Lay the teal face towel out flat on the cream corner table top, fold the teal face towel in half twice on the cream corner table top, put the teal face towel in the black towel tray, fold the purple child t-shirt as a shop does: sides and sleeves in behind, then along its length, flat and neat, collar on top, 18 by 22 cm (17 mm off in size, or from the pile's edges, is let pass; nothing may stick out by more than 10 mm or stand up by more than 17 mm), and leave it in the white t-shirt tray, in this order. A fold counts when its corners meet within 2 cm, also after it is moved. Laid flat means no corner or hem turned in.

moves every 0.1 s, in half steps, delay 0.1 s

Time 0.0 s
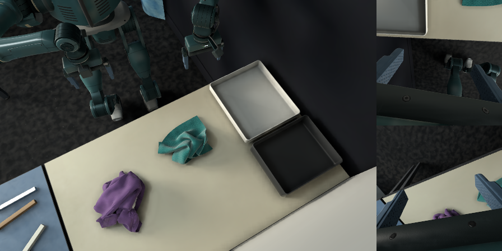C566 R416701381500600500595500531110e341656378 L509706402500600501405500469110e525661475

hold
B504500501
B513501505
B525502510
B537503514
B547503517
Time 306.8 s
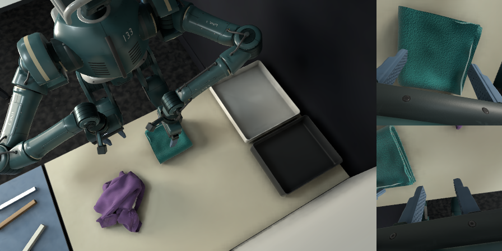C566 R430731338514599504413514453046e356700311 L474749349482598490456501590098e543671394

R466488488497470503500 L494522492
R468488489497470503500 L495520493
R468488489497470503500 L494522495499500502500
R469490487497472503500 L495524496
R475492490497476503500 L498520496e495506493
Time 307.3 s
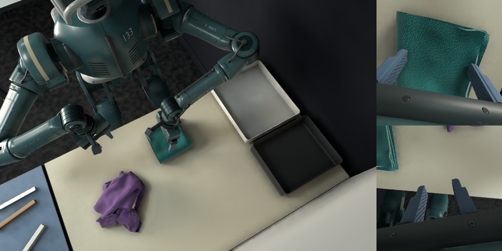C566 R421727335510599505430510429041e346696313 L472755347481598490456501590098e541675391

R481494495499482502500 L498514499
R490498497 L500506500
hold
hold
hold
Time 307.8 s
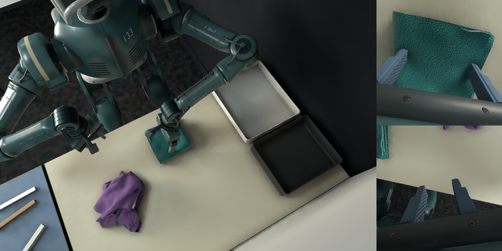C566 R416726334508600505440509421041e342694315 L472758347481598490456501590098e541676391

L500502500
L500506500
L498506499
L498504499
L498504499
L498506499
L500506500500500500492
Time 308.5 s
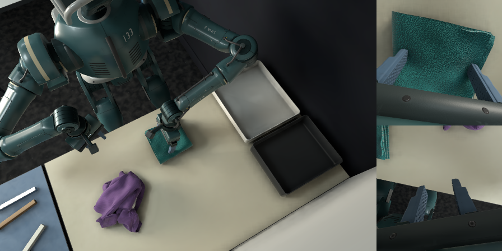C566 R416726334508600505440509421041e342694315 L471759346481598490456501590098e541677390

L500506500
hold
L498506499
L498508499500500500493
hold
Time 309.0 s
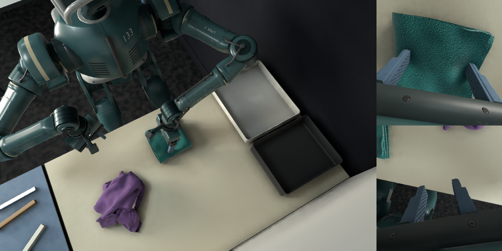C566 R416726334508600505440509421041e342694315 L471759346480598490456500590091e540677390

hold
hold
L501506498500500500492
hold
L502508501
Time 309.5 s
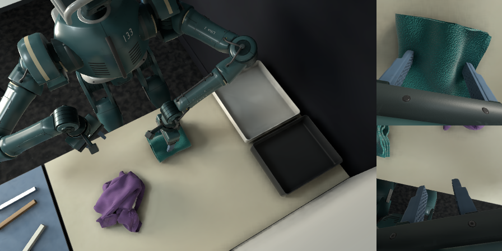C566 R416726334508600505440509421041e342694315 L471759346480598490456500590077e540677390

hold
L502508501498500499493
hold
hold
hold
L501508498500500500491
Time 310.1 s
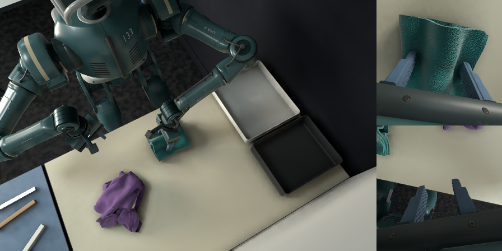C566 R416726334508600505440509421041e342694315 L471759346480597489456501590071e540677390

hold
hold
hold
L502508501501500498493
hold
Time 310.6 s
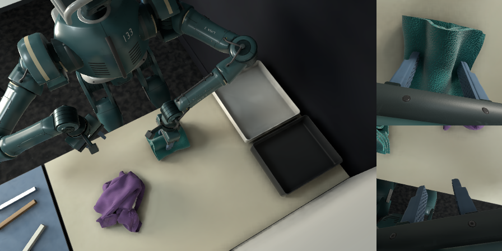C566 R416726334508600505440509421041e342694315 L471759346480597489456501590063e540677390

hold
hold
L503508500500500500492
hold
hold
hold
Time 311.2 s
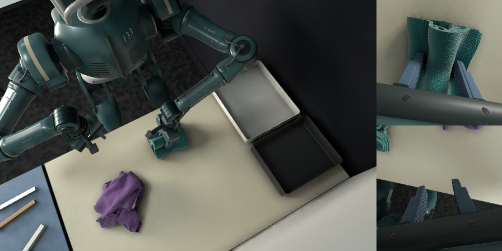C566 R416726334508600505440509421041e342694315 L471759346480597490456500590050e540677390

L500508500500500500490
L500508500500500500490
hold
hold
L502508501500500497493
hold
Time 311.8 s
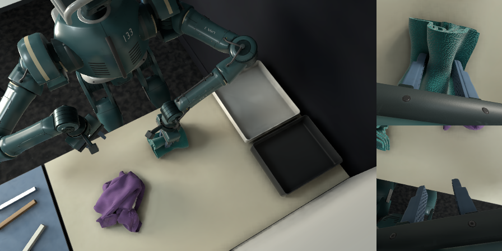C566 R416726334508600505440509421041e342694315 L471759346480597490456501590042e541677390

hold
L503510500500500500490
L503508500500500500490
hold
L502510501501498498490
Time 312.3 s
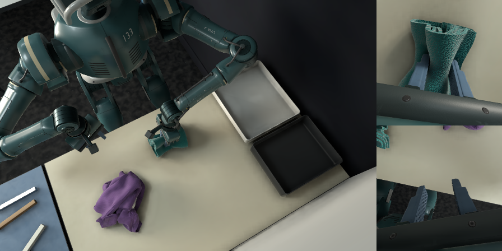C566 R416726334508600505440509421041e342694315 L471759346480597489456501590031e540677390

L502510501501498498490
L502508501502500501500
hold
L502510501500500500490
hold
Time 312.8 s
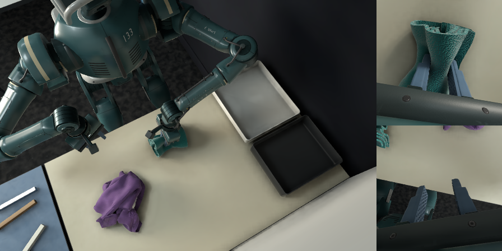C566 R416726334508600505440509421041e342694315 L471759346480597489456501590025e541677390

L502508501501500498490
L502508501503500500490
L499510502503500500490
hold
L500508503500500500500
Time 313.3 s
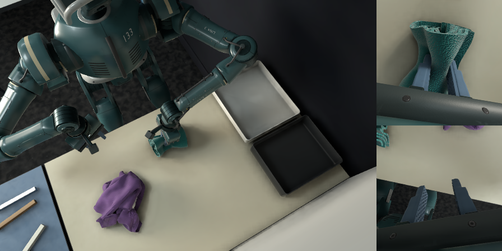C566 R416726334508600505440509421041e342694315 L471759346480598490456501590024e540677390

hold
hold
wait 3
L500502503
L500494503
L500486500
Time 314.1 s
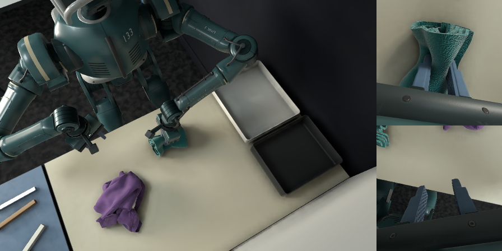C566 R416726334508600505440509421041e342694315 L471758346480597489456501590023e541677390

L500476500
L500470500
L500468500
L503470500
L506470499502498501500
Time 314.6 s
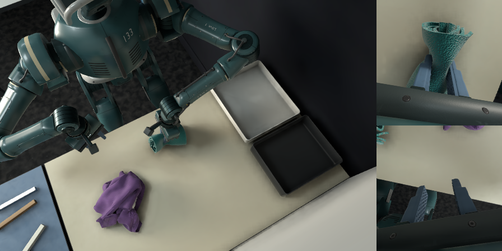C566 R416726334508600505440509421041e342694315 L471752346480597490456501590023e541674392

L507470498
L508472499500498500500
R500500500 L508472499500496500500
L508472499500496500500e502476510
L510478498500496500490e502482507
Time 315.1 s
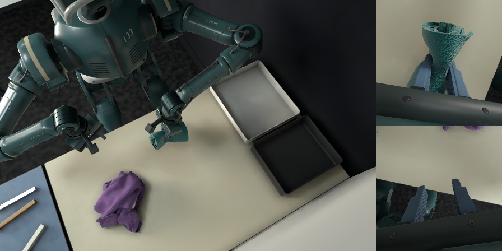C566 R416726334508600505440509421041e342694315 L473743346480597489454500589023e543670394

L507486498
L503494500
hold
hold
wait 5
L513494497501494498500
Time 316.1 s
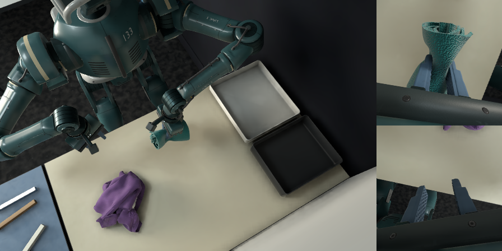C566 R416726334508600505440509421041e342694315 L475740346480597489453500588022e543667396

L526486493501488498500
L540478489498484499500
L550474487500480497500
L557472485501478498500
L557474485501476498500
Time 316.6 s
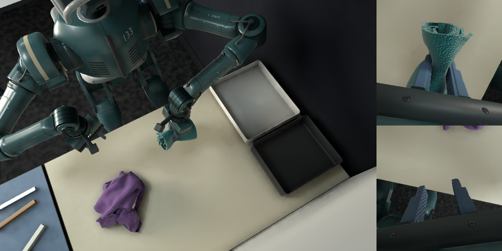C566 R416726334508600505440509421041e342694315 L483736344483598487444501583022e546665401

L558478486501476498500
L560482484501476498500
L560490487501474498500
L560494487498474499500e506494524
L558496486498474499500
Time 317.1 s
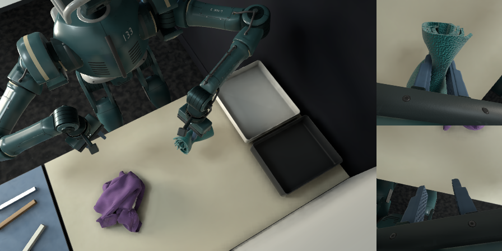C566 R416726334508600505440509421041e342694315 L499731340487598485427500568022e549664409

L557494485500476500500
L557496487501474498500
L557498487501474498500
L557498487500474500500
L557498487498474499500
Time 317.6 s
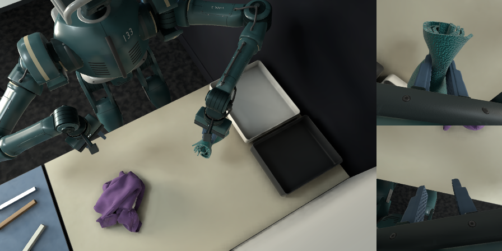C566 R416726334508600505440509421041e342694315 L515730336492598483413501549022e551664413

L554496488498476499500
L554496488500476500500
L557498487500474500500e501496506
L557498487498474499500e499492502
L554496488498474499500
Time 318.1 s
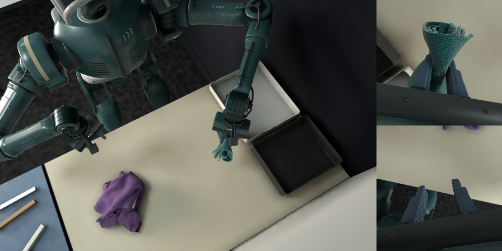C566 R416726334508600505440509421041e342694315 L531729333496598481404501528022e552665416

L557498487500474500500
L559498489500474500500
L557498487500476500500
L557500487498476499500
L559500489498474499500
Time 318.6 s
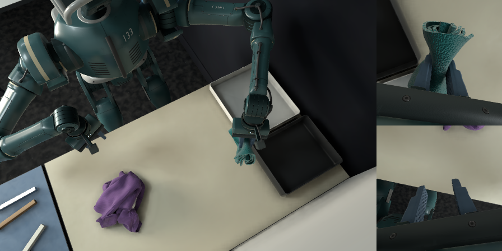C566 R416726334508600505440509421041e342694315 L545729330500598480400501508022e552665415

L560498490499474502500
L560498490499474502500
L563502490500476500500
L564504491500476497500
L564504491500474497500e492502478
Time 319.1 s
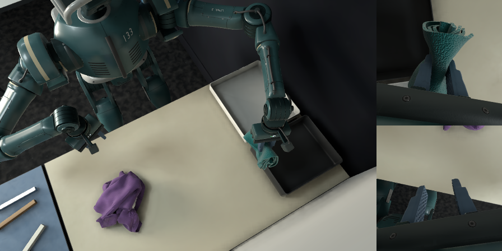C566 R416726334508600505440509421041e342694315 L563729327504598480401501483021e551667412

L563506490498476499500e490502474
L563508490498476499500
L560516493500476500500
L552528494500478500500
L541540495498482499500
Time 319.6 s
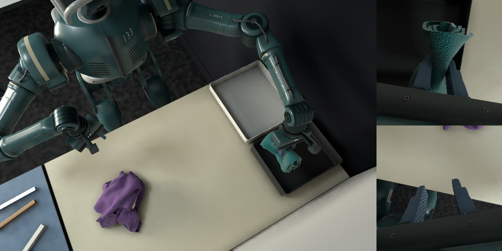C566 R416726334508600505440509421041e342694315 L581731324509598481407501462021e548670404

L525552495498488499500
L513558497
L506548499500496500500
L503536500
L502528501
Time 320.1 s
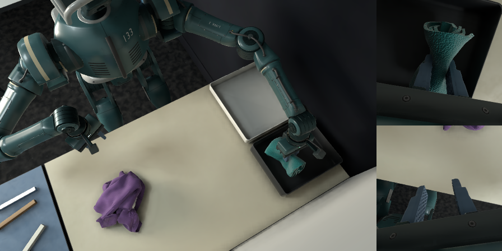C566 R416726334508600505440509421041e342694315 L587745324511598482411501454021e546678399

L504524501
L507520504
L509518505
L512518507
L512516507
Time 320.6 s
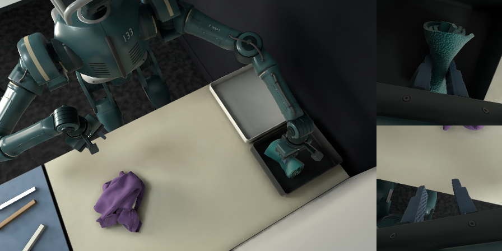C566 R416726334508600505440509421041e342694315 L588751324511598482411501454021e545682398

L507510504
L503502500
hold
hold
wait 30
L502504501499498502510
